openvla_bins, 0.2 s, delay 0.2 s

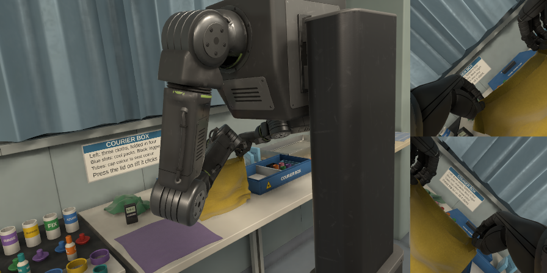R 132 66 1128, -22 84 50, -65 -50 56, 0, tips 14 38 103, 18 49 105, 3 45 104, -11 42 102, -23 43 92. L -5 99 1026, -14 82 55, 51 54 -67, 0, tips 14 -38 102, 17 -49 105, 3 -46 104, -10 -44 102, -24 -46 92. Base. Camera 473, -10 -98 -19

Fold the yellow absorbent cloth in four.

117 115 137 132 126 131 0 128 128 128 128 128 128 128 128 128 128 128 128 128 128 128 117 115 137 132 125 130 2 128 128 128 128 128 128 128 128 128 128 128 128 128 128 128 128 128 128
